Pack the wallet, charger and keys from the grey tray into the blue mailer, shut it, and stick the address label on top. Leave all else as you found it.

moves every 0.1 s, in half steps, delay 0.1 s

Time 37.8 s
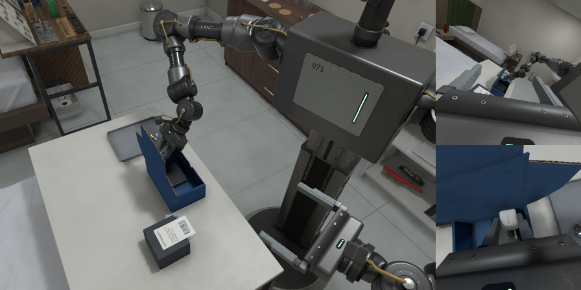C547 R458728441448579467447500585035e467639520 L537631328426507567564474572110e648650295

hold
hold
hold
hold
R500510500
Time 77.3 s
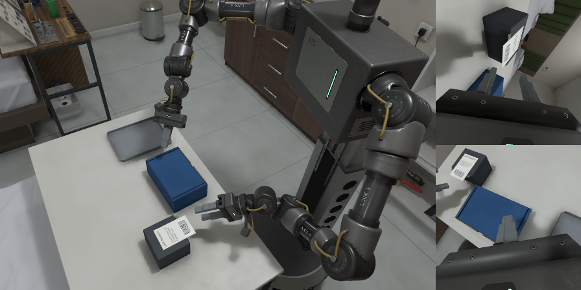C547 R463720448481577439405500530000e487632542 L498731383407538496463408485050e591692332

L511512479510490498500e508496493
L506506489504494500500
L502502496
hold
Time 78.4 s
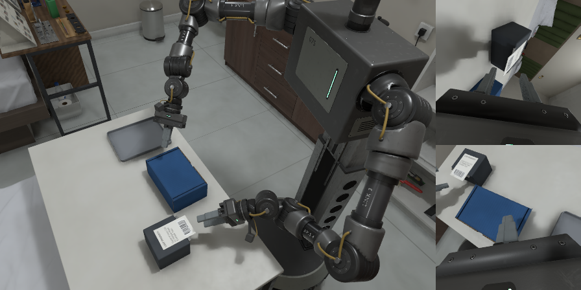C547 R463720448481577439405500530000e487632542 L498733379408539492464410477050e593692331

L452510492
L456508493
L469504495
R502498501 L483502498
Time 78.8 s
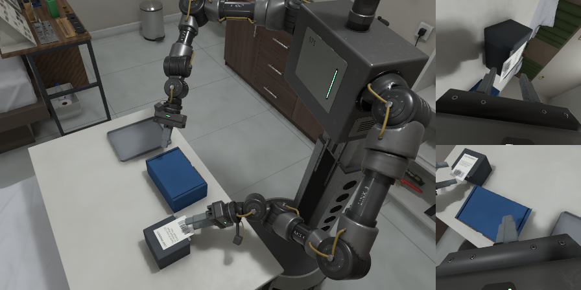C547 R463720448481577439405500530000e487632542 L489735377409540492463410476050e588690332

L491500500
hold
hold
hold
L502500501500500500460
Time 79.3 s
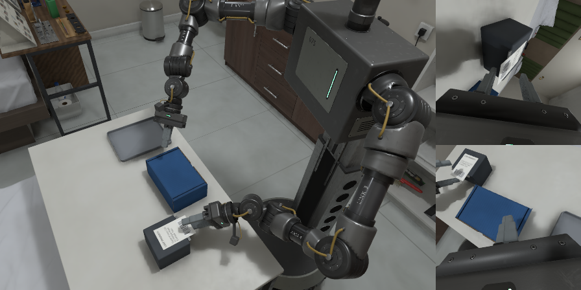C547 R463720448481577439405500530000e487632542 L487735377409540492463410476050e587690332

L502500501500500500460
L502500501500500500460
L500500500500500500468
hold
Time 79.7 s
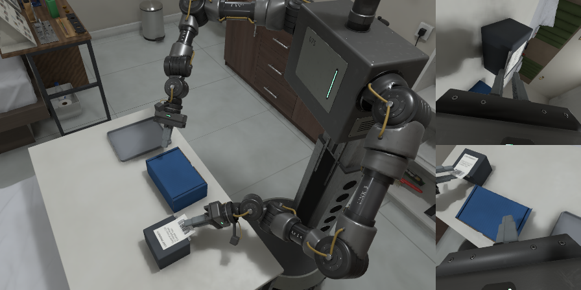C547 R463720448481577439405500530000e487632542 L488735377409540492463410476010e587690332

hold
L500494500
L502482501
L505460503
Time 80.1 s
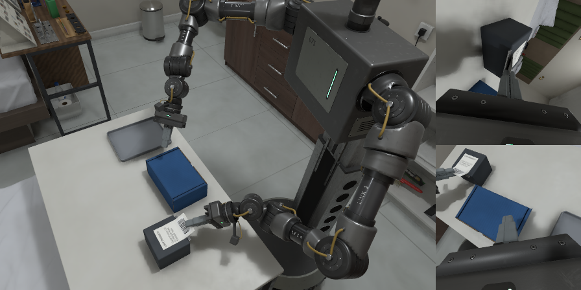C547 R463720448481577439405500530000e487632542 L488735377409540492463410477000e587690332

L511436506e495478479
L510418512500506500500
L503412524500516500500
L495430536499528502500
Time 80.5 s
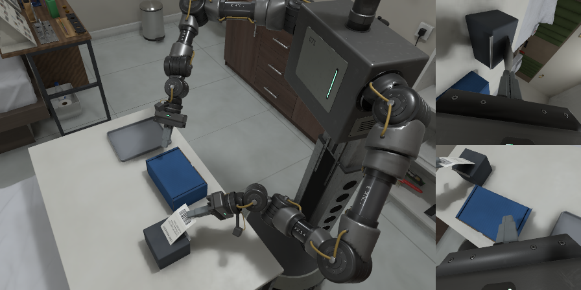C547 R463720448481577439405500530000e487632542 L489721379409540495462410478000e586686328

L489464542499536502500
L485492544500538500500
L488504544501540498500
L487504545501542498500e475458482
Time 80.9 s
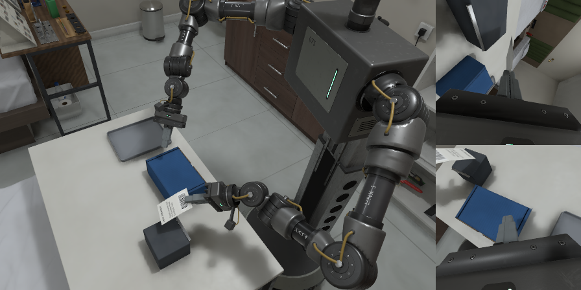C547 R463720448481577439405500530000e487632542 L487714388410539517458410488000e584677321

L488506544501540498500e473462488
L488506544501540498500e470468493
L490506544501542498500e467472498
L490504544500542500500e465474502
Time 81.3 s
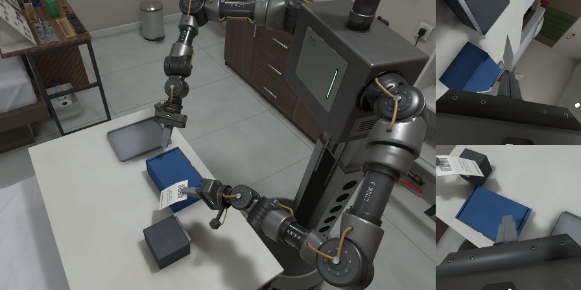C547 R463720448481577439405500530000e487632542 L484715397418540542456410500000e578669319

L491504543500540500500
L491504543500540500500
L490502540500540500500
L492504541500540500500
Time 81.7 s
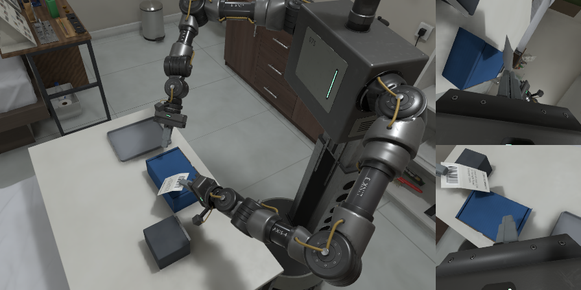C547 R463720448481577439405500530000e487632542 L482716406434539564458410513000e571665320

L492504541501538498500
L492504541500538500500
L493504539500540500500
R500500500 L493502539500540500500
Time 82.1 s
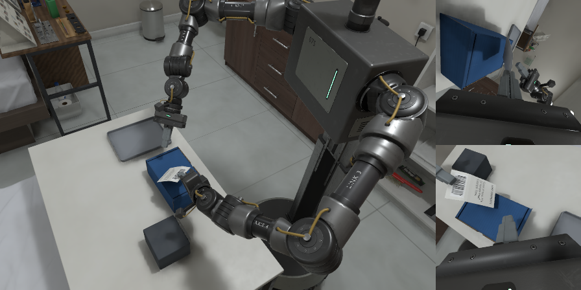C547 R463720448481577439405500530000e487632542 L481717415454539580464410523000e561662325

L493502539498538499500
L494504537498538499500
L495504536500536500500
L495502527500528500500
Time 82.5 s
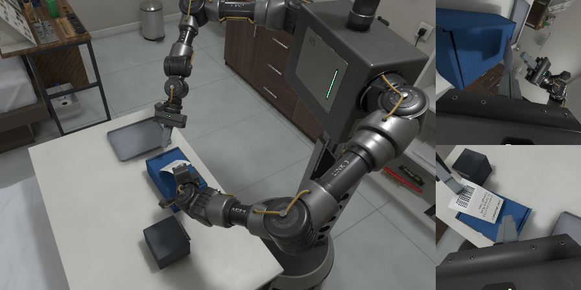C547 R463720448481577439405500530000e487632542 L479717422478539589471410533000e549658335

L497502519498520499500
L497498510500512500500
L501500503500504500500
hold
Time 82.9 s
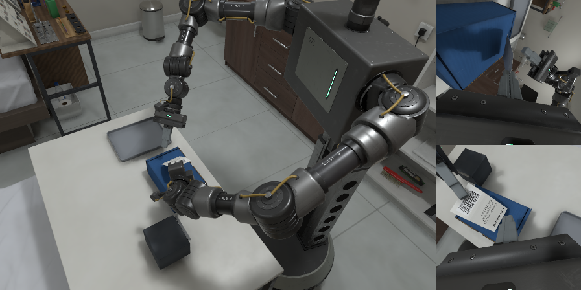C547 R463720448481577439405500530000e487632542 L479718426490539591476410536000e542656343

hold
hold
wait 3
L503508499
R501500498 L503520499
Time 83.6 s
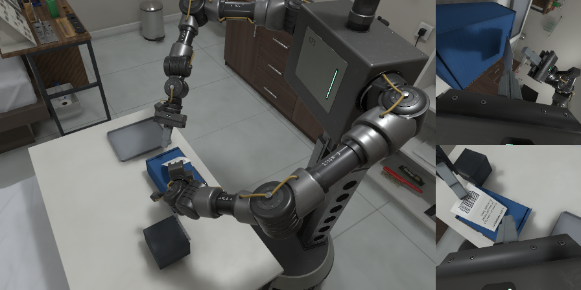C547 R463720448481577439405500530000e487632542 L479718426490540591475410536000e542656343

R506510492e497498489 L504538497
R511520483500498500500e495508479 L505550496
R520538470500496500500 L504552493
R528550460500496500500 L505546491
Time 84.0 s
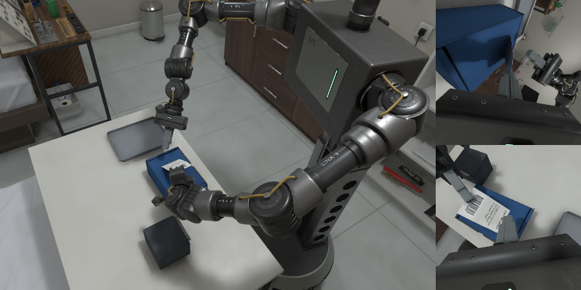C547 R464722447481577439404500530000e487632540 L479725425490540591475410536000e542660346

R527556467 L504536493
R516548479500498500500 L505524496
R508538493 L503514499
R504526497 L502504501500500500514
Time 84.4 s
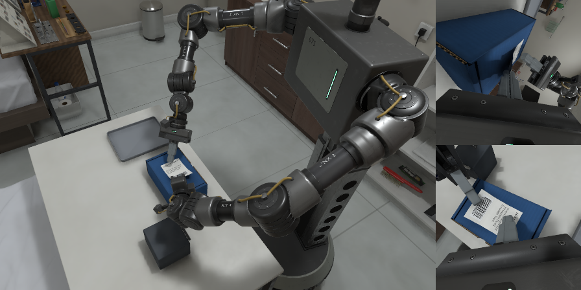C547 R468733440483577438404500527000e486641533 L480732424490539591475410536000e543664349

R502516501 L500498500
L500494500
R500506500 L500494500
L499494497
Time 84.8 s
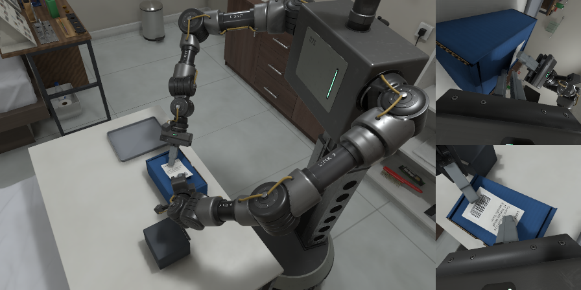C547 R469736440482576438404500527000e487643532 L480732424489539591476410536015e543665349

L499492488
L501488478500500500540
L506480460500500500540
L510470444500500500540
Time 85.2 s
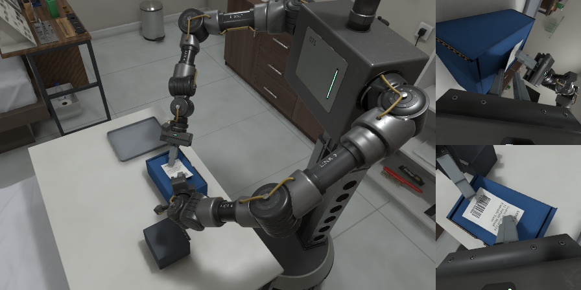C547 R469736440483576438404500527000e487643532 L480731422489539591476410536028e543663347

R500498500 L517454434500500500540
R502490496 L526440434500500500540
R513484480 L534434436500500500540
R523482465 L537432438500500500532e538440429
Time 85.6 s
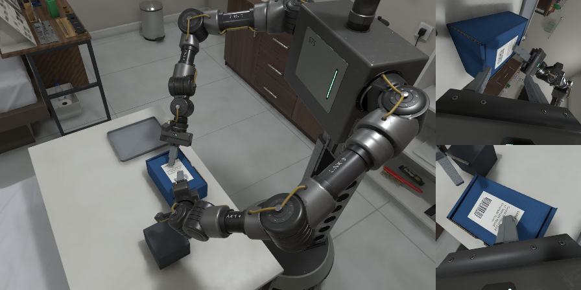C547 R469735440483577438404500527000e487643532 L484722410489540591475410536078e549656335

R527494462 L535436446e536448442
R523508469 L529444454
R513520484 L520460467
R503518495 L512478482
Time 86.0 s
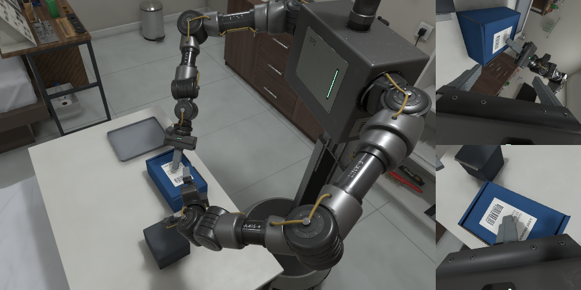C547 R474734433483577438404500527000e486643527 L491709398488540591476410536110e557646322

R499512502 L506490494
hold
R502496501
R505486496
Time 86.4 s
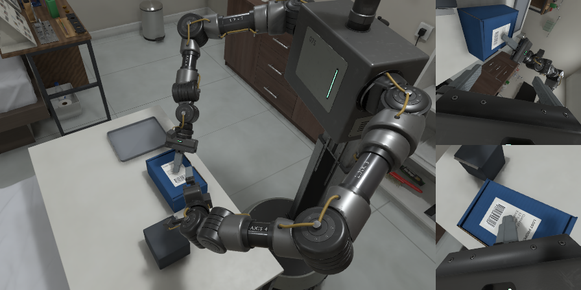C547 R474736432483576438404500527000e486645526 L493705396489540591476410536110e559643319

R515478476
R528480460e494488465
R527494462
R519512474
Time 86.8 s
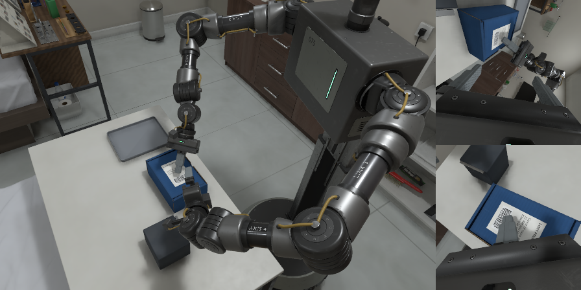C547 R477732428483577438404500527000e485643523 L492706396489540591475410536110e559644319

R509524487
R501522498
R499514502
R501504503
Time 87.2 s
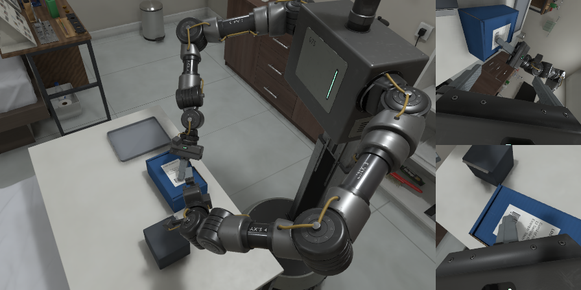C547 R480736424483577438404500527000e486646519 L492706395489540591475410536110e559644319

R501496503502500501500
R501484503502500501540
R501456503500500500540
R502434508500500500540
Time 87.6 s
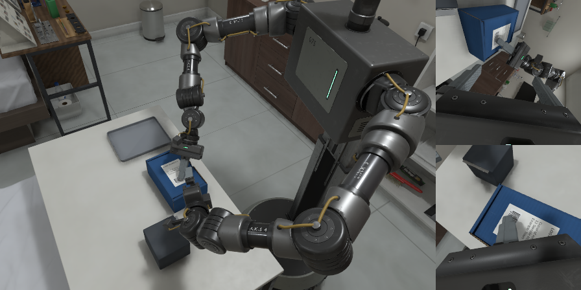C547 R480734424482577438404500527000e486645520 L492706395489540591475410536110e559644319

R507418522500500500540
R511414535500500500540e494432542
R512414545500500500540e497426548
R511416547501500498540
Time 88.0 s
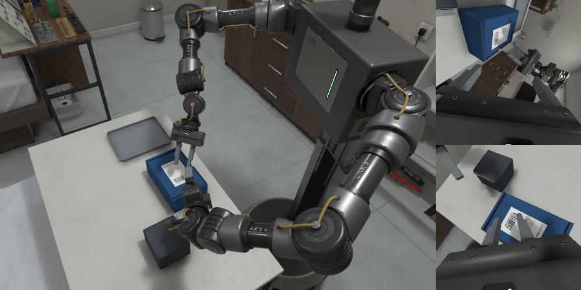C547 R481719428482576438404500527042e484634526 L492706395489540591476410536110e559644319

R513424543501500498540
R512434538500500500539
R508452527
R504470518
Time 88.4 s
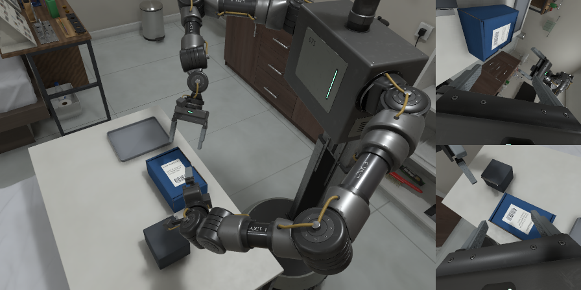C547 R483703437482576438404500528099e485621536 L492706395489540591476410536110e559644319

R502488508
hold
hold
hold
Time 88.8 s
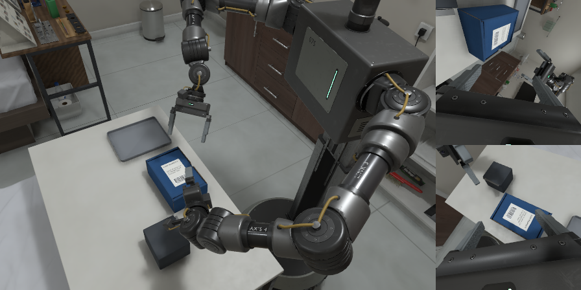C547 R484699440482576438404500528109e486618539 L492706395489540591475410536110e559644319

hold
hold
hold
hold
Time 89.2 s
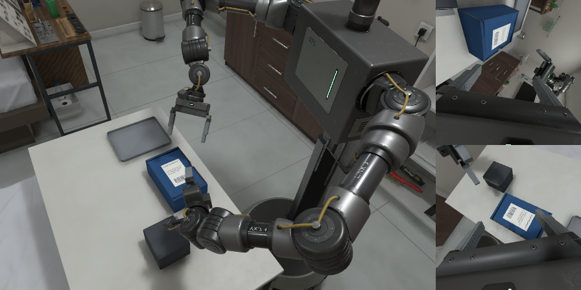C547 R484699440482577438404500528109e486618539 L492706395489540591476410536110e559644319

hold
hold
hold
hold
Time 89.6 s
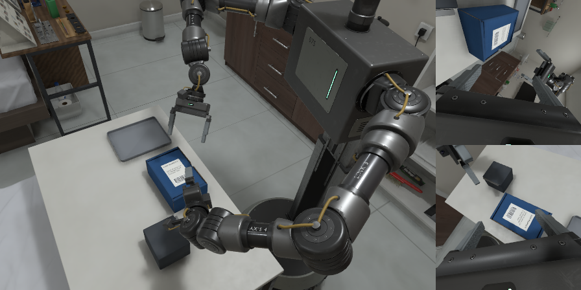C547 R484699440482577438404500528109e486618539 L492706395489540591475410536110e559644319

done
